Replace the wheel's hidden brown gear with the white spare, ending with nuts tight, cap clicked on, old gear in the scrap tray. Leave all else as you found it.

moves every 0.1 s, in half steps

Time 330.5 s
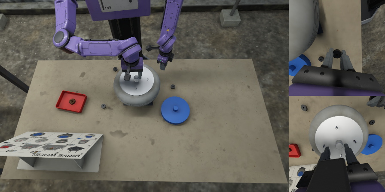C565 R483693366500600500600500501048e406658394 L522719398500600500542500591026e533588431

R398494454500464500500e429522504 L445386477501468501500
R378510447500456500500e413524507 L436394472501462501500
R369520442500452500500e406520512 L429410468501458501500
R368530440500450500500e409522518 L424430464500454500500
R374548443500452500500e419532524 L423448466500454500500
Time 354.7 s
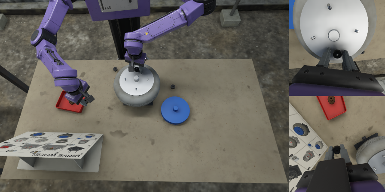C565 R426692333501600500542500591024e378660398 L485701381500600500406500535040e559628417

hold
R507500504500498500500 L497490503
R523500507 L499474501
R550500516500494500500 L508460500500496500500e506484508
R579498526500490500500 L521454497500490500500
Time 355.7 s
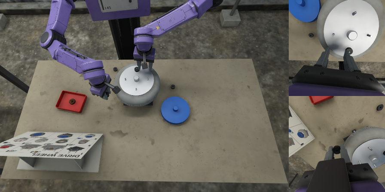C565 R452693341500600500532500595024e392659395 L498693379500600500401500514046e568625424

R634498545500484500500e593494495 L605510485501450499500
R631500546500484500500e594494501 L605518485501450499500
R624500542499484499500e594492504 L605528485501450499500
R605500536499488499500e580492507 L604544486500450500500
R581500527499490499500 L601562486500452500500
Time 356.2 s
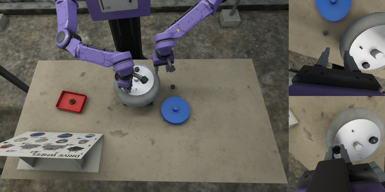C565 R478693350500600500521500598024e410658395 L519697376500600500402500479046e578627434

R551500519 L590586487500456500500
L572610489500466500500
L552624493499474499500e508554500
L537628495499482499500
L525612496499488499500
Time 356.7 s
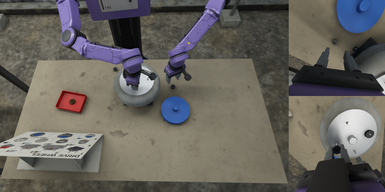C565 R485693352500600500519500598024e415657396 L534718374500600500410500456046e582636437

R500500500 L518588498499492499500
L510556498
hold
hold
L500502500
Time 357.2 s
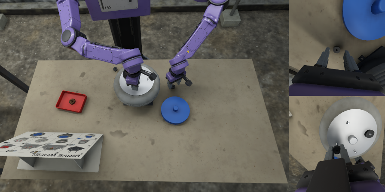C565 R485693352500600500519500598024e415657396 L536730373500600500412500453046e581640435

hold
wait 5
R497510500
R497522500
R497530500
R497528500e500522503
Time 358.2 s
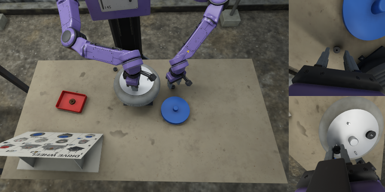C565 R484695352500600500519500598024e415658396 L536730373500600500412500453046e582640435

R499518499
R500510500
hold
hold
hold
R499512501 L500516503
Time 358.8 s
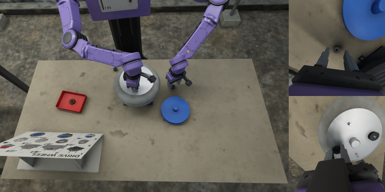C565 R484698352500600500519500598024e415660396 L536730373500600500412500453046e582641435

R499520501500508500500 L499534504
R500522500500546500500 L497546506
R499512499500590500500e498494496 L497546503
R497506500501626501500e493486496 L499530501
R497504500500644500500 L500518500500498500460
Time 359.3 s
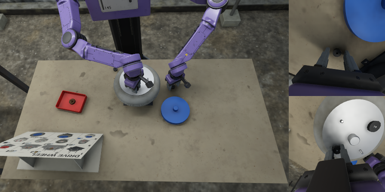C565 R484700352500600500546500589024e414660396 L536737374500600500412500453046e580643433

R497504500500650500500e494480492 L500506500500498500460
R497504500500650500500 L500502500500500500466
R497504500500650500500e494482495
R497504500500650500500 L500498500
R497504500500652500500e497480494 L500490500
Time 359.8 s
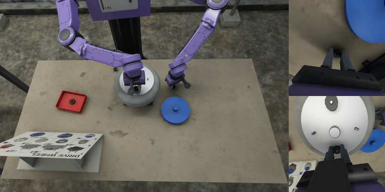C565 R485700352500600499600500497024e413655395 L536738374500600500412500453025e580644433

R497504500500652500500 L500480500
R497504500501652499500e497480494 L499466499
R497504500501650499500 L499456499
R497504500500650500500e498476496 L499456499
R497504500500650500500 L500464500
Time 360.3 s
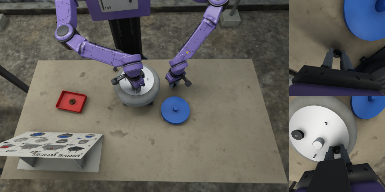C565 R485700352500600500556500417024e412650394 L536733374500600500412500453025e581641435

R497504500500652500500e497476497 L500478500
R497504500500652500500
R497504500500652500500e496474499
R497504500500652500500
R497504500500650500500e497476500
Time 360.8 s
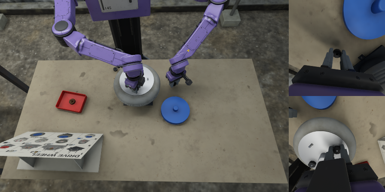C565 R485700352500600500447500415024e411644393 L536729374500600500412500453025e582640436

R497504500500650500500
R497504500500650500500e499474501
R497504500500652500500
R497504500500652500500e503468503
R497504500500652500500e503472503
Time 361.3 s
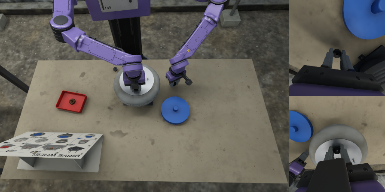C565 R485700352500600500400500503024e412638394 L536729374500600500412500453025e582640435

R497504500500650500500
R497504500500636500500
R497504500500558500500e501488501
R497504500500468500516
R497504500500396500500e490526496
